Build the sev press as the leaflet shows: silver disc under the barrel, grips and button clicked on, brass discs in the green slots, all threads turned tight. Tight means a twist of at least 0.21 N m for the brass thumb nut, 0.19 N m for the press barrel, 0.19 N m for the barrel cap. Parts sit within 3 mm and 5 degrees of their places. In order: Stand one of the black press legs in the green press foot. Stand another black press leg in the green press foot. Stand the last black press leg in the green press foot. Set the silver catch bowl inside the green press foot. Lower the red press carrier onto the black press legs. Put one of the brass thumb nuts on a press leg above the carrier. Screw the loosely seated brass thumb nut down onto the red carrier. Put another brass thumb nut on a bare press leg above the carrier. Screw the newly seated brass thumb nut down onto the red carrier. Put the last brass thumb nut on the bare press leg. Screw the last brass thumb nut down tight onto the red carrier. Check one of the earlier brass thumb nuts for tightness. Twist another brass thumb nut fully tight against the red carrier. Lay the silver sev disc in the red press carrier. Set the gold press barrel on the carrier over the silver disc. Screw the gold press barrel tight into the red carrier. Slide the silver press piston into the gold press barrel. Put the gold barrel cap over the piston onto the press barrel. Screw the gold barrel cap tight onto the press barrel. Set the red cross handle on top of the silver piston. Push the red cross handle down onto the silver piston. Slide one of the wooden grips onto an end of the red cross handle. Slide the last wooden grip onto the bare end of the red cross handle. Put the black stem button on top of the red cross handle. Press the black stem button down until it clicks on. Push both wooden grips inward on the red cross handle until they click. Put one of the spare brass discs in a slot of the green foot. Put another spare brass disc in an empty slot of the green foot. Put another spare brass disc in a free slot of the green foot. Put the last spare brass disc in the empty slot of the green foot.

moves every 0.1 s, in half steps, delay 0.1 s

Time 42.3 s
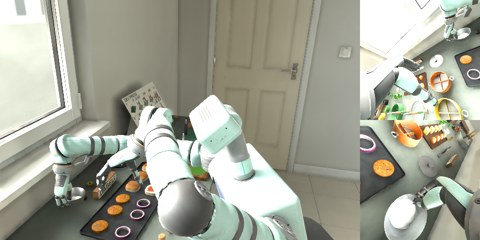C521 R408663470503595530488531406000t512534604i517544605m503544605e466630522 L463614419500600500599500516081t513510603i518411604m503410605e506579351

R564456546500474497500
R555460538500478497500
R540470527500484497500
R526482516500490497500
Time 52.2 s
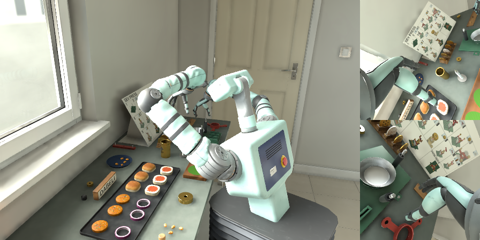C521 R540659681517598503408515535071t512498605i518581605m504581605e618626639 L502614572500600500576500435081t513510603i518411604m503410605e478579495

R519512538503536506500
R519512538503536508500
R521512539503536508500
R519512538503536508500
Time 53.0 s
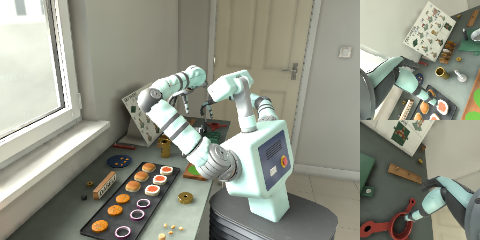C521 R548666698508600499437506578071t512498605i518581605m504581605e621628639 L502614572500600500576500435081t513510603i518411604m503410605e478579495

R519512538503536506500
R518512536503534506500
R515510531503530506500
R512506519502522504500
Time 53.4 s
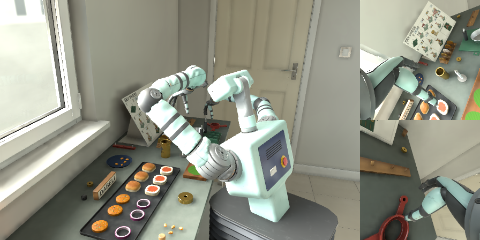C521 R552670707502600499460502592071t512498605i518581605m504581605e619629639 L502614572500600500576500435081t513510603i518411604m503410605e478579495

R509500511503514503500
hold
hold
hold
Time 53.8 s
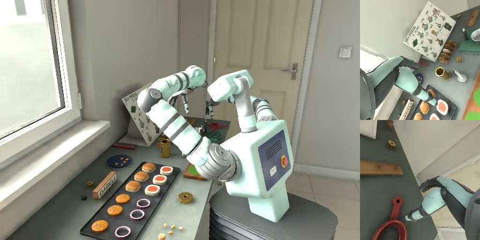C521 R554671711500600500471500596071t512498605i518581605m504581605e618630639 L502614572500600500576500435081t513510603i518411604m503410605e478579495

R507496484500502500500
R512496470
R518496454500504500500
R524496443499506499500
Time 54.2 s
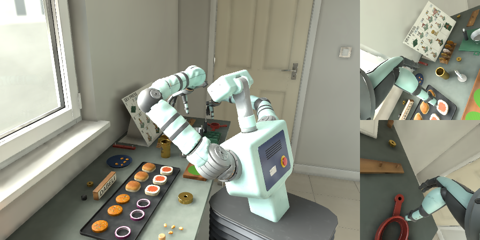C521 R555671707500600500473500596071t512498605i518581605m504581605e624628638 L502614572500600500576500435081t513510603i518411604m503410605e478579495

R524496440499504499500
R521496446499504499500
R516496460
R509496476
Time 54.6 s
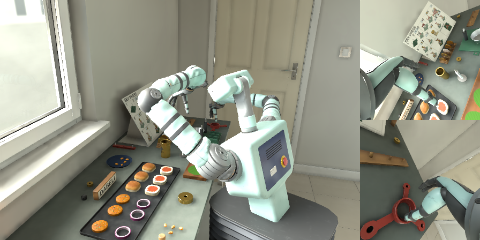C521 R560671695501600500476500597071t512498605i518581605m504581605e632624635 L502614572500600500576500435081t513510603i518411604m503410605e478579495

R504496487
hold
hold
R501508499501502501500
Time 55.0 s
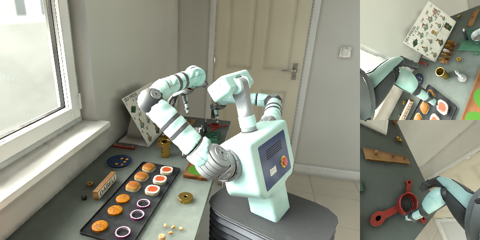C521 R561671693501600500476500597071t512498605i518581605m504581605e633623635 L502614572500600500576500435081t513510603i518411604m503410605e478579495

R501522499
R500532497
R500536497
R500528497
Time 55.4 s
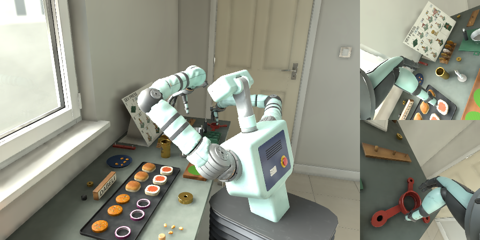C521 R561677693500600500477500597071t512498605i518581605m504581605e633625635 L502614572500600500576500435081t513510603i518411604m503410605e478579495

R501516496
R501504496
hold
hold
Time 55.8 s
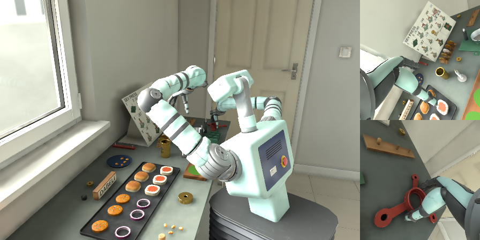C521 R561681693500600500477500597071t512498605i518581605m504581605e633626635 L502614572500600500576500435081t513510603i518411604m503410605e478579495

Rt500504500i500494500m500495500
hold
Rt500504500i500495500m500495500
Rt500504500i500495500m500495500
Rt500504500i500494500m500495500
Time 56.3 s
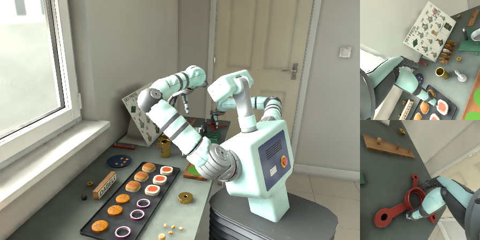C521 R561681693500600500477500597061t513502605i518575605m504576605e633626635 L502614572500600500576500435081t513510603i518411604m503410605e478579495

Rt500504500m500495500
Rt500499500i499500500m500495500
Rm500498500
Rt500509500i500494500m500498500
Rt501520499i500487499m500496499
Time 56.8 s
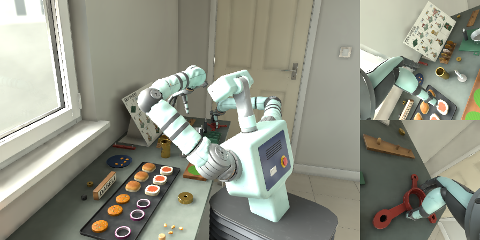C521 R561681693500600500477500597055t513504605i518571605m504571605e633626635 L502614572500600500576500435081t513510603i518411604m503410605e478579495

Rt502527497i500483498m500493499
Rm500492498
Rt502526497i499482498m500491499
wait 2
R500478497
R498458496
R491436486500496503500
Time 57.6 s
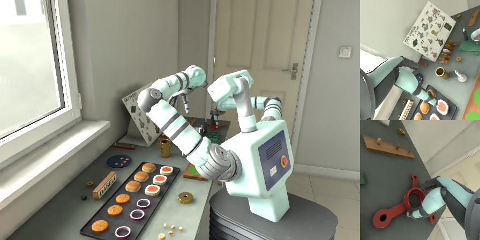C521 R561680693500600500477500597053t513505605i517570605m503570605e633626635 L502614572500600500576500435081t513510603i518411604m503410605e478579495

R484420474499492501500
R476412464500486500500
R469412457501484499500e487478499
R462420447500480500500
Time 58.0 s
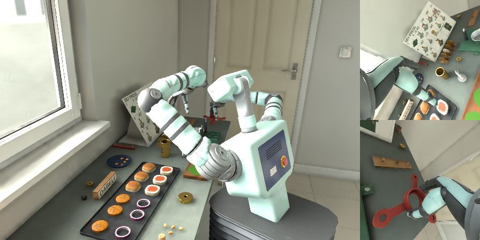C521 R557664688499600500471500596053t513505605i517570605m503570605e633621634 L502614572500600500576500435081t513510603i518411604m503410605e478579495

R456432439500478500500
R451452429500474500500
R444470422500472500500
R441486420499470501500
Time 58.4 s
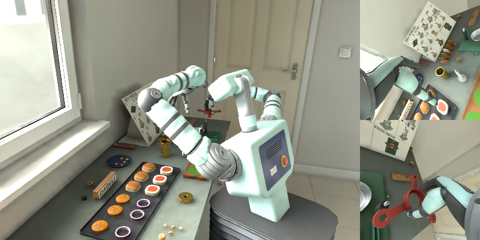C521 R548651676500600500456500590053t513505605i517570605m503570605e630618635 L502614572500600500576500435081t513510603i518411604m503410605e478579495

R441498420499470501500
R447500425500472500500
R454502435500476500500
R468502453499482501500
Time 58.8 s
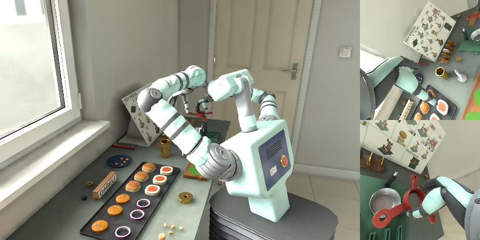C521 R535650659500600500437499578053t513505605i517570605m503570605e624620637 L502614572500600500576500435081t513510603i518411604m503410605e478579495

R481498471499490501500
R492496485500494500500t501526496
hold
hold
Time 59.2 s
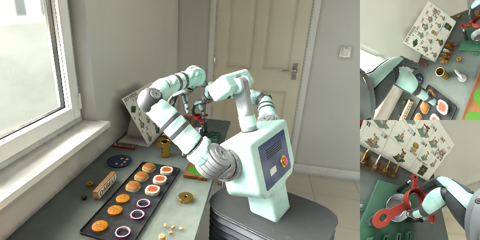C521 R530651652500600500430500571053t513505605i517570605m503570605e620621638 L502614572500600500576500435081t513510603i518411604m503410605e478579495

hold
hold
R500506497500502500500
R501516496
R501518496
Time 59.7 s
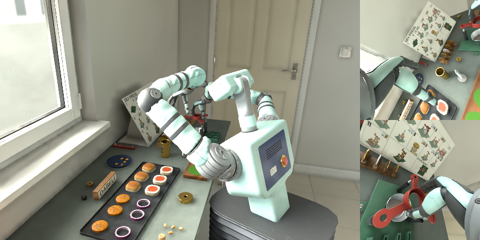C521 R530652653500600500430500572052t513505604i517570605m503570606e620621638 L502614572500600500576500435081t513510603i518411604m503410605e478579495

R500516497
R500518497
R501520496
R503520497
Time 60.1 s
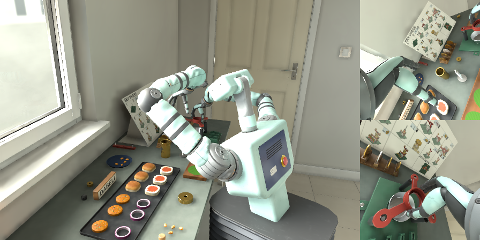C521 R530657652500600500430500572052t513505604i517570605m503570606e621624638 L502614572500600500576500435081t513510603i518411604m503410605e478579495

R501516499
hold
R500500497
hold
